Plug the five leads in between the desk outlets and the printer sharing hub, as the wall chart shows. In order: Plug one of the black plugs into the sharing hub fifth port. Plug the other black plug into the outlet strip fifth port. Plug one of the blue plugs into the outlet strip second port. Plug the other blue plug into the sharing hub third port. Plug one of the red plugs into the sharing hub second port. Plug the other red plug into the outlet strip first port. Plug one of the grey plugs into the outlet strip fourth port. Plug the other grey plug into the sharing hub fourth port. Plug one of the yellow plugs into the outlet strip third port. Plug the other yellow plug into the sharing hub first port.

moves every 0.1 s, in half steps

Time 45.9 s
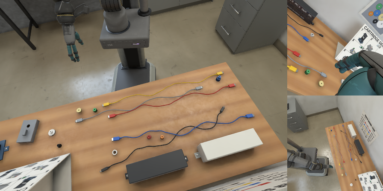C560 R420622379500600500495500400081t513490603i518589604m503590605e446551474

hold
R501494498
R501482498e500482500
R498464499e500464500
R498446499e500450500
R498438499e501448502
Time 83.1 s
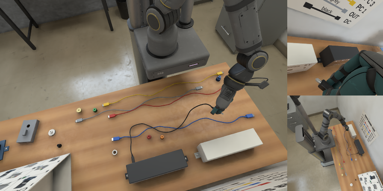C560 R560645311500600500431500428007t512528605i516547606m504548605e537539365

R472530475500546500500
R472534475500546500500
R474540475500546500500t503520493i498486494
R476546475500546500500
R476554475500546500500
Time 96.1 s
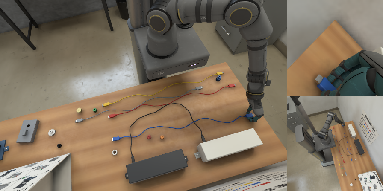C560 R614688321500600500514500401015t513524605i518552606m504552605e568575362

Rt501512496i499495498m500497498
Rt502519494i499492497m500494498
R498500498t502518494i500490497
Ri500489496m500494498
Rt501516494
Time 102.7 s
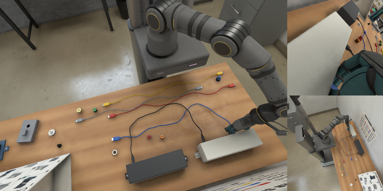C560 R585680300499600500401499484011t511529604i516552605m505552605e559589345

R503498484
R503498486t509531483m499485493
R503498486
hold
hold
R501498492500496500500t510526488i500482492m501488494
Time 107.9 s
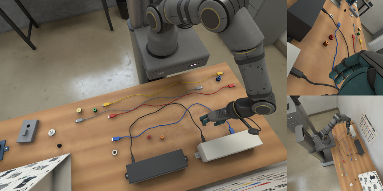C560 R554664305500600500401500515031t513518605i518561605m504561605e542561342

R369508494502544500500e431486475
R369508494502544500500e425492474
R369508492500544500500
R371506492500544500500e425498478
R371506494500544502500e422502480
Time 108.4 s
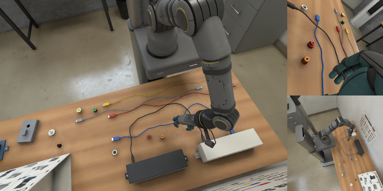C560 R526666303500600500412500547031t513518605i518561605m504561605e527559337

R373506495500544502500e420506481
R373508495500544500500e415512484
R375508493500546500500e419516487
R373506493500546500500e416520491
R373506493500544500500e416524495
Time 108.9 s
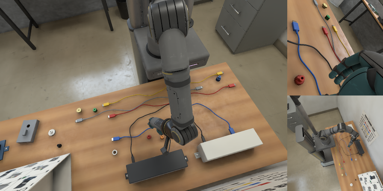C560 R498668301500600500433500574031t513518605i518561605m504561605e509562334

R375504495500544500500e411528498
R375502495500544500500e412532502
R379498494500544500500e413536506
R381496494500544502500e417542511
R385500495500544502500e418552513
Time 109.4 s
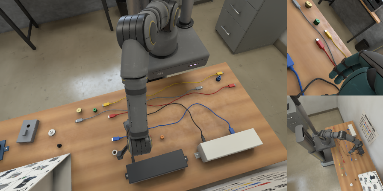C560 R471668300500600500462500592031t513518605i518561605m504561605e490569334

R389510496500542502500e429562511
R409538495500536500500e442580506
R436564496500526500500e459590501
R464570499e478578498
R484556499498506502500e493554493
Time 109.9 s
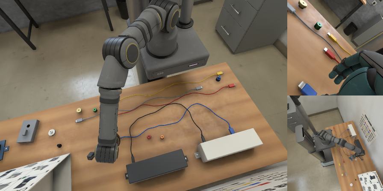C560 R453677299500600501486499599031t513518605i518561605m504561605e478586335

R494532499
hold
hold
R502500500500500500500
hold
R502502500
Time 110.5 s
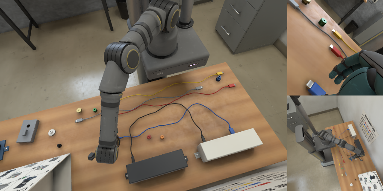C560 R452681299500600500486500599031t513518605i518561605m504561605e478589334

R502512498
R502522498
R500530498
R500532498
R500528500
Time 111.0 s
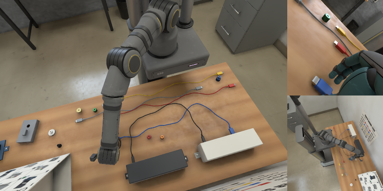C560 R452686299500600500486500599031t513518605i518561605m504561605e478594334

R502520500
R500510500
hold
hold
Rt500505500i500498500m500497500
Rt500508500i500495500m500495500
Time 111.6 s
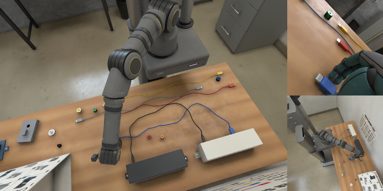C560 R452688299500600500486500599028t513519605i518560605m504560605e478596333

Rm500495500
Rt500507499i500495500m500495500
Rt500506499i500495500m500495500
Rt500506500i500495500m500495500
Rt500499500i500495500m500499500
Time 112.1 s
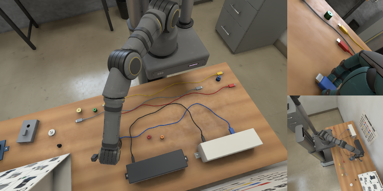C560 R452688299500600500486500599014t513527605i518553606m504553606e478596333

Rt500506498i499497499m500498499
Rt501513495i499493497m500496498
Rt502519493i499491496m500494497
Rt502517494
Ri499489496
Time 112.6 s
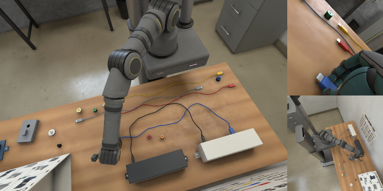C560 R452688299500600500486500599012t513528604i518553605m504553605e478596333

Rm500494498
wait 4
R502500500
hold
hold
hold
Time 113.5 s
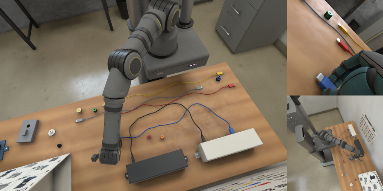C560 R453688299500600500486500599012t513528604i517553605m503552605e478596333

R500472500500496500500t500517494
R500444498500490498500
R496422497500478500500
R495420495500466500500
R495428495500458500500
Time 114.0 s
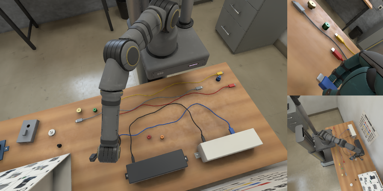C560 R452677298500600500475500597012t512528604i517552605m503553605e478585335

R495442495502456500500
R494454497502456500500
R493462495502456500500
R493466495500456498500
R495470495500456498500
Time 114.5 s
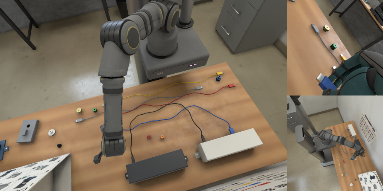C560 R451667297500600500444500583012t512528604i517552605m503553605e480572337

R497472493500456500500
R499474494500456500500
R501474492500456500500
R505474493500456500500
R510472492500456500500
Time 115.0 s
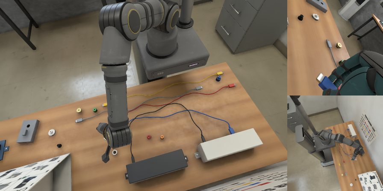C560 R451661296500600500420500560012t512528604i517552605m503553605e481563341

R518472489500456500500
R535472484500456500500
R554470482500456500500
R577458482500458500500
R594446487500460500500
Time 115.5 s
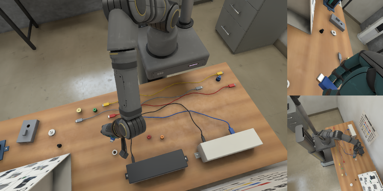C560 R459654292500600500405500530012t512528604i517552605m503553605e486554345

R606456497500462500500
R613478507500460500500
R607514504502458500500
R597542492502458498500
R586566477502458498500
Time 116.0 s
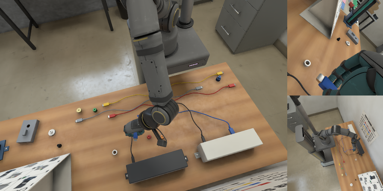C560 R483652292499600500400499499012t512528604i517552605m503553605e495548347

R573580467500460498500
R554594469500468500500
R537600476498478500500
R521592486498488500500
R510576488
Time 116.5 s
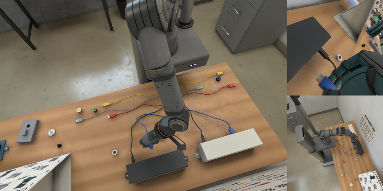C560 R494672287500600501403500477012t512528604i517552605m503553605e499561335

R505552487
R505534487500498500500
R502518490
hold
hold
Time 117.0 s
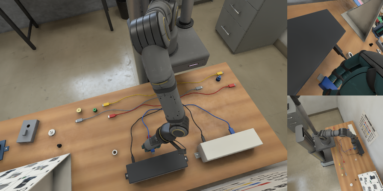C560 R495679285500600501403500476012t512528604i517552605m503553605e500567332

hold
R500500488
R500500480
R500502476
R502500480
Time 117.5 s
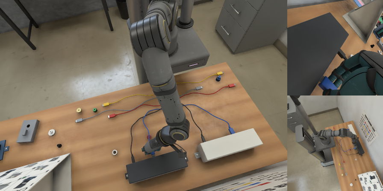C560 R495680281500600501403500476012t512528604i517552605m503553605e500569331

R503500486
R503498492
R505496495
R507496497
R509496498
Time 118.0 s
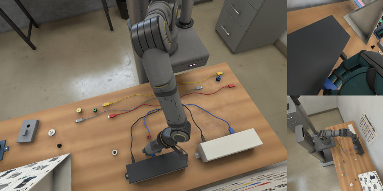C560 R496679280500600501403500476012t512528604i517553605m503553605e500570330

R509496498
R505498495
R499502492
hold
hold
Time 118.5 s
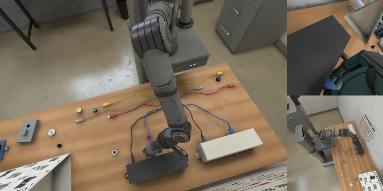C560 R496680280500600501403500476012t511529604i517553605m503553606e500570330

Rt502515495i501488497m500492497
hold
hold
R503500494498502500500t504519492i500487495m501491496
R503500494498506500500t506530485i499480491m502488494
Rt506532482i498478489m502486493
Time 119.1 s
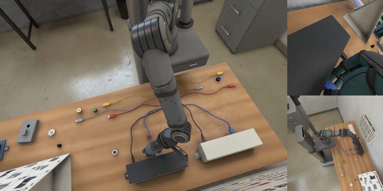C560 R496680280499600500403500478011t511529604i519552605m503553605e500570330

R506498491500506498500
R508498489500506498500t506532483i496479491m500485493
R511500486498506498500t507531483i495480491
R511500486498506500500i497479490m500484492
R509500485500506500500t510531483i502477489
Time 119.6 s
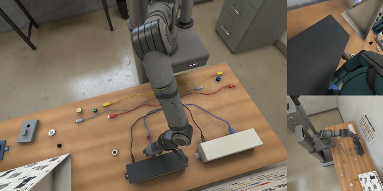C560 R497680279500600500401500483011t508530603i513553605m503553605e501572330

R507498483
R508500481
R508500481
R506500481t509532482m501487494
hold
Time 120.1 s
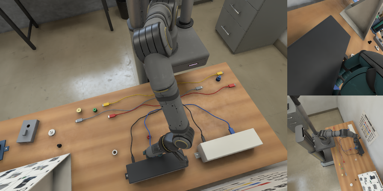C560 R497680277499600501401500485011t508530603i517552605m503554605e501573329

R505498487
hold
hold
R501498492498496500500t510529485i500480491m501487495
R501498496498492500500t509524490i500484494m500489496
R498498502498490498500t508520492i500486495m500491497
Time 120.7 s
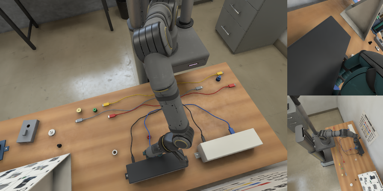C560 R497680278499600501401500484011t508530603i517552605m504554606e501573329

R495498505498490498500t507517494i500488496m500492497
R495500505t506515494i500490496m501493497
Rt505514495i500491497
Rt504513496i500492498m500495498
R498498502t503512496i500493498
hold
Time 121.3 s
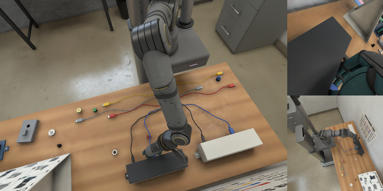C560 R496680278501600500402501479012t511528604i517552605m503553605e500571330

Rt502509497i500495498m500497499
R498500498t501503500i500498500m500499500
R499500496t500499500i500501500m500501500
Ri500502500
R501498496t500501500i499500500
R500486498t500501500i500501500m500501500
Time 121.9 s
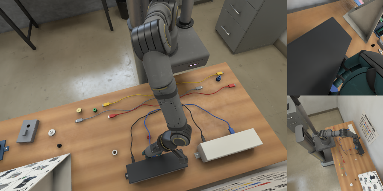C560 R496680278500600500402500479016t510525605i517553605m503554605e500571330

R500468502t501498500i500503500m500503500
R495442513t502492500i500507500m500507500
R493422525t502497500i500502500m500501500
R492418531t501495500i500505500m500504500
R492428531t501497500
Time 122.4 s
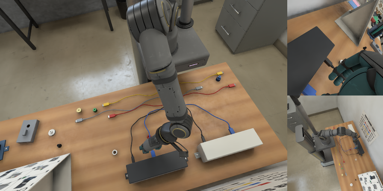C560 R495666282500600500402500479027t512520605i517559605m503559605e499561335

R496454520
R496478509
hold
hold
hold
R488498510500510502500
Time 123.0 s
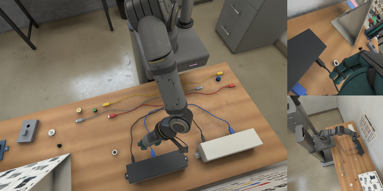C560 R494662284500600500402500479031t512518605i517561605m503561605e499556339

R476494522500520502500
R461492535500532502500
R451490544500538500500
R444490551502544500500
R443490553502544500500
